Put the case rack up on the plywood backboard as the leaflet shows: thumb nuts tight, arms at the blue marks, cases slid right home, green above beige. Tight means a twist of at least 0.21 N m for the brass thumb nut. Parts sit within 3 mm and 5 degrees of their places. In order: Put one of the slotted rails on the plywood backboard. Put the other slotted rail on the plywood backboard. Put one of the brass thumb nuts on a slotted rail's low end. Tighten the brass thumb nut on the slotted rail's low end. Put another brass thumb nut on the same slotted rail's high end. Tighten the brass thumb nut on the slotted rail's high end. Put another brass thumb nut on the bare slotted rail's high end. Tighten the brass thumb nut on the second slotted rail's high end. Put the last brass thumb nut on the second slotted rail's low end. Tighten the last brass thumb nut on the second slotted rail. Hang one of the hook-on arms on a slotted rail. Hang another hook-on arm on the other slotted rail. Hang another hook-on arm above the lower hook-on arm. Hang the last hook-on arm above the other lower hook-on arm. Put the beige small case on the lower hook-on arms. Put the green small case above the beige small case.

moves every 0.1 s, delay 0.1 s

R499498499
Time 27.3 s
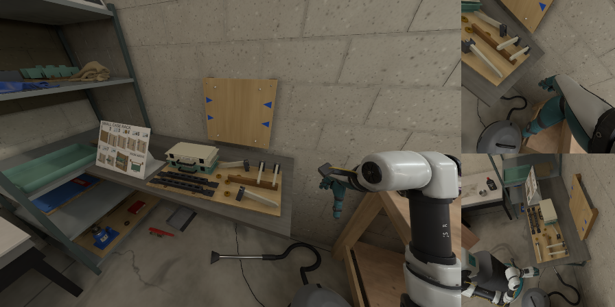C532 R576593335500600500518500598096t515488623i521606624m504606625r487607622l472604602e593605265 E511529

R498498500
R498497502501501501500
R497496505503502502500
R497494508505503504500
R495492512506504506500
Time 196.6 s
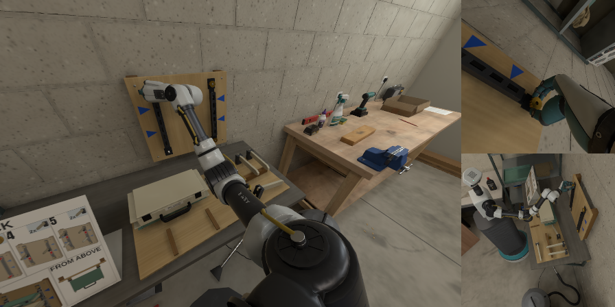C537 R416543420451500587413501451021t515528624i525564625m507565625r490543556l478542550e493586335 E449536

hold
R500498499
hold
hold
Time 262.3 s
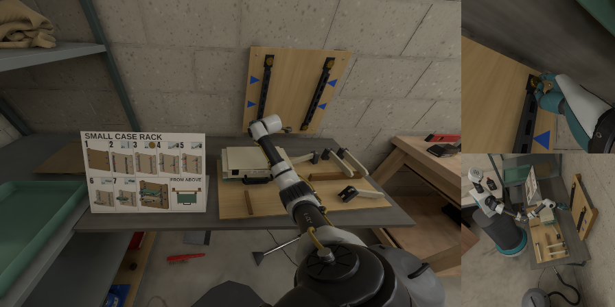C539 R540592445500487599474596513000t532578595i531621617m505540564r490538558l478537554e556599320 E463536

R504488499i496492504
R507490499i498494503
R509492499i501493503
R511495499i503492503
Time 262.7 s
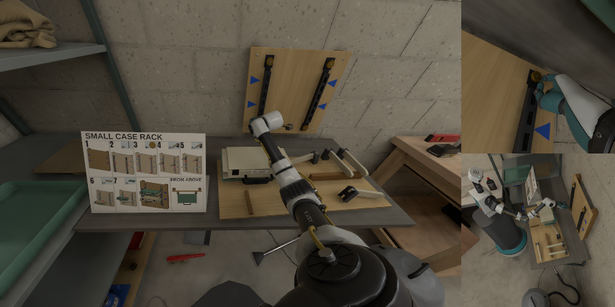C539 R541588445500486599473595513000t532578595i523619617m505540564r490538558l478537554e557598321 E463536

R513498499i505489504
R514503499i507490503
R514506499i509491503
R510511499i508495501
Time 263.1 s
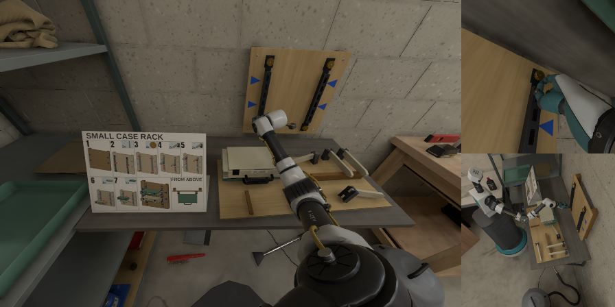C539 R545587446500486599472595514000t532578595i521606622m505540564r490538558l478537554e560596321 E463536

R504513499
R499512499i504501500
R495511498i503504499
R492510498i501506499
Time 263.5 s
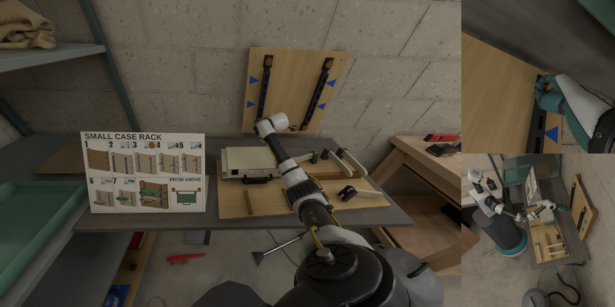C539 R547591446500486599474595513000t532578595i529597624m505540564r490538558l478537554e560597320 E463536

R489509498i501509498
R486507498i499511498
R485504498i497515497
R484500498i494514497
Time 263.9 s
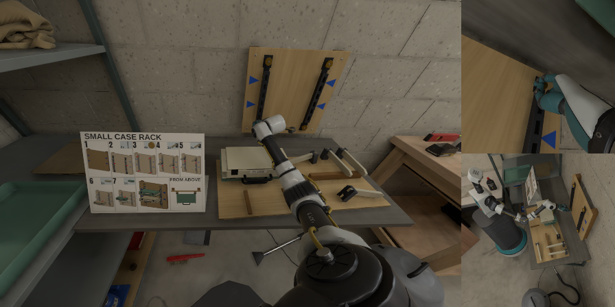C539 R545593446500486599475596514000t532578595i536598624m505540564r490538558l478537554e558598320 E463536

R483495498i491512497
R485489497i489508497
R492485497i491502500
R500486498i494498501
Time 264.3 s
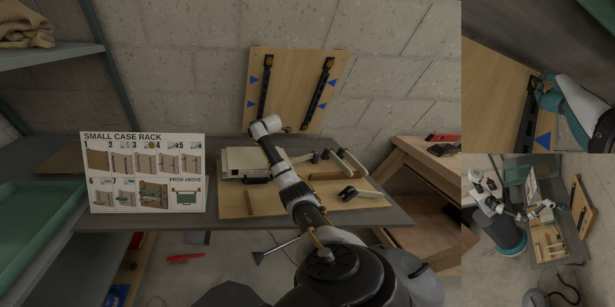C540 R540592445500487599475596513000t532578595i531620617m505540564r490538558l478537554e555599320 E463536

R505490499i497497502
R507492499i498495502
R509493499i500495502
R511494499i502493503
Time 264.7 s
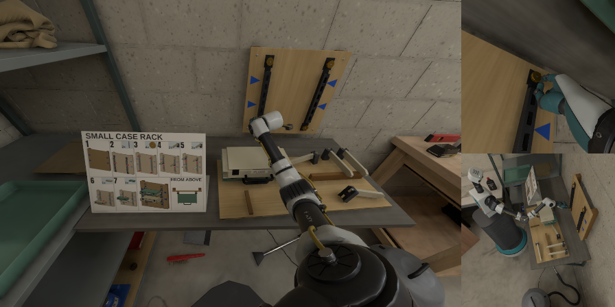C539 R541589445500487599473595513000t532578595i523621617m505540564r490538558l478537554e556598321 E463536

R512497499i504493503
R513502499i507493503
R513505499i509492503
R512507499i512491504
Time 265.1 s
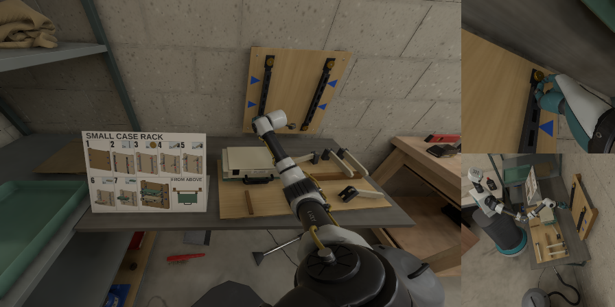C539 R544587446500486599471595513000t532578595i517616618m505540564r490538558l478537554e560596321 E463536

R511506499i515492503
Ri516492503
Ri518492503
Ri519492503
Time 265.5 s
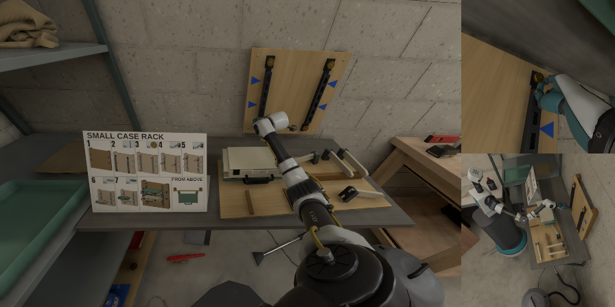C539 R545589446499486599469594513000t532578595i515611620m505540564r490538558l478537554e562596321 E463536

Ri520491503
R510504501i521493503
R505510500i514500500
R497507498i498507499
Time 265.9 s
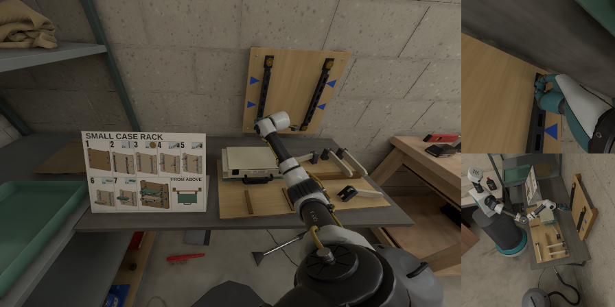C539 R547590446500487599471595513000t532578595i534601623m505540564r490538558l478537554e562596321 E463536

R493506496i496508498
R491505496i495508498
R490504497i495504499
R488503498i493505499
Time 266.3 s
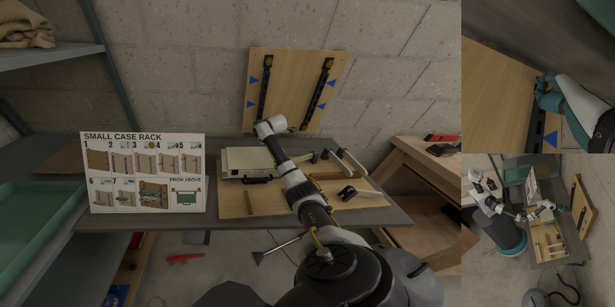C539 R546593446500486599474596514000t532578595i535605623m505540564r490538558l478537554e560598319 E463536

R486498497i492505499
R486493497i492502499
R488489497
R493487498i494495502
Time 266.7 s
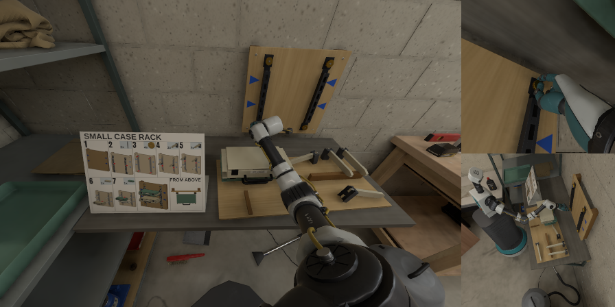C539 R542594445500487599475596513000t532578595i531615619m505540564r490538558l478537554e556599319 E463536

R498487498i496493503
R502487498
R504488499i498494502
R506491499i502495502
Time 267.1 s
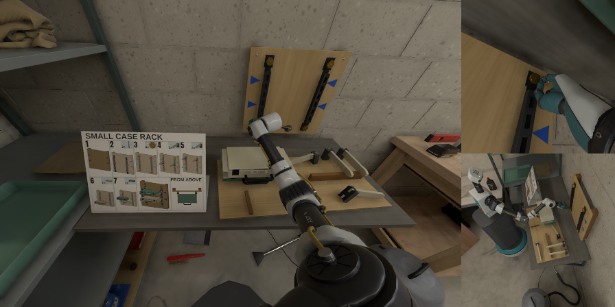C539 R540590445500486599473595513000t532578595i524612620m505540564r490538558l478537554e556598321 E463536

R509493499
R511495499i505497501
R512499499i506498501
R513503499i507500500
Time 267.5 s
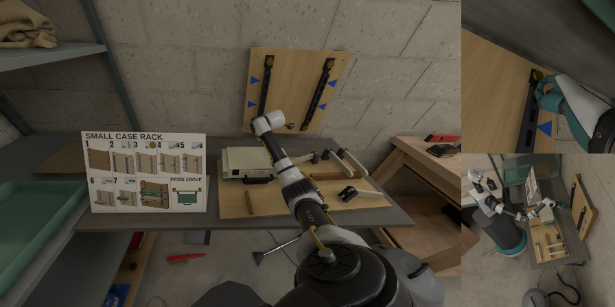C539 R543587445500486599473595513000t532578595i522607622m505540564r490538558l478537554e558597321 E463536

R511507499i507501500
R507510499
R503512499i504504499
R500512499i503505498
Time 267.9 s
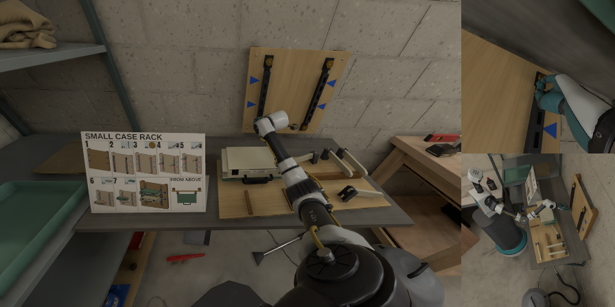C539 R546589446500486599473595514000t532578595i528601624m505540564r490538558l478537554e561596321 E463536

R495512499i502507498
R492510498i501508497
R489508498i499510497
R487505498i497511497
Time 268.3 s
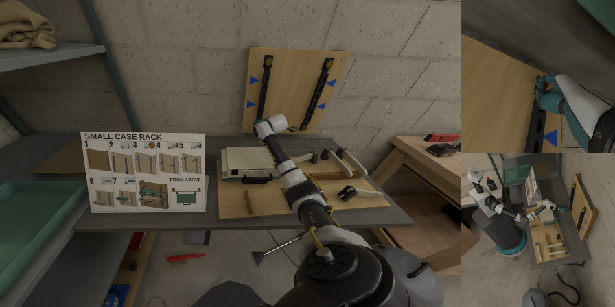C539 R546592446500486599475596514000t532578595i533601624m505540564r490538558l478537554e559598320 E463536

R484501497i495512496
R484496497i493510496
R487491497i492505498
R492488497i495503499
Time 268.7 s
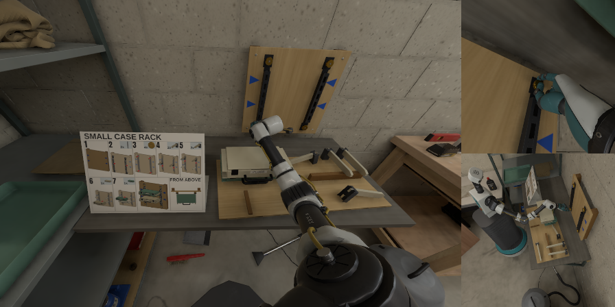C539 R542594445500487599475596513000t532578595i533617618m505540564r490538558l478537554e556599319 E463536

R497488498i497500500
R501490499i499497501
R504489499i499495502
R506490498i500494503
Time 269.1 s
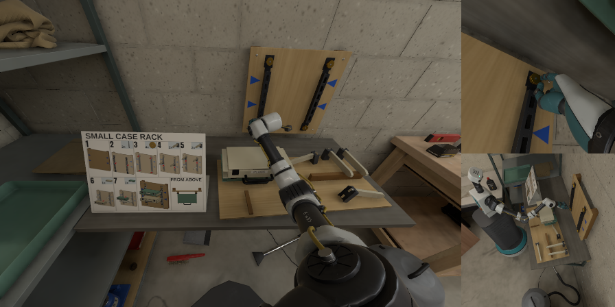C539 R540590445500486599473596513000t532578595i526621616m505540564r490538558l478537554e556598321 E463536

R509491498i501493504
R511493499i503491504
R513496499i505490505
R514501499i507490504
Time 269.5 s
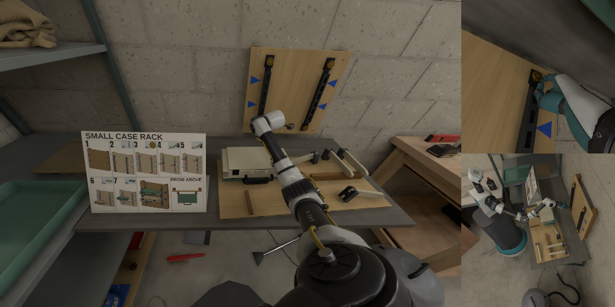C539 R542588445500486599472595513000t532578595i521618617m505540564r490538558l478537554e558597321 E463536

R514505500i509490504
R513509500i512489504
R512512501i515490504
R510514501i516492503
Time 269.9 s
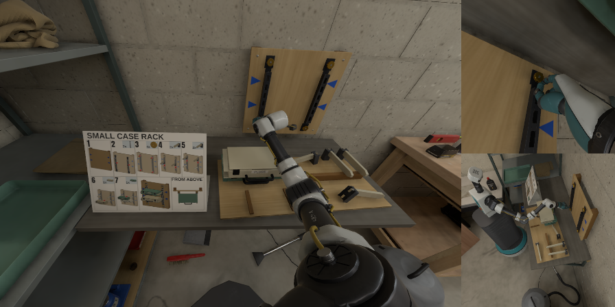C539 R545588446499486599470594513000t532578595i516609621m505540564r490538558l478537554e562596321 E463536

R506516502i516498501
R496513500i509503499
R489507498i506505499
R487501496i503505499
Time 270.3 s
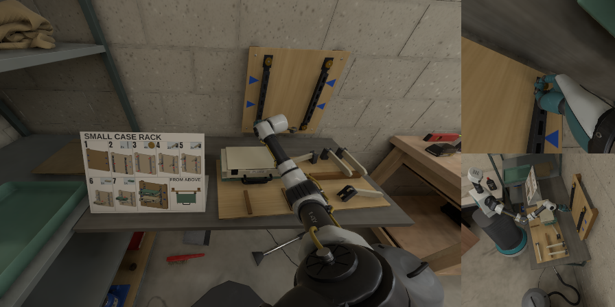C539 R546593446500487599473595513000t532578595i533597625m505540564r490538558l478537554e559597320 E463536

Ri500509498
Ri496508498
Ri494511497
R495500498i493509498
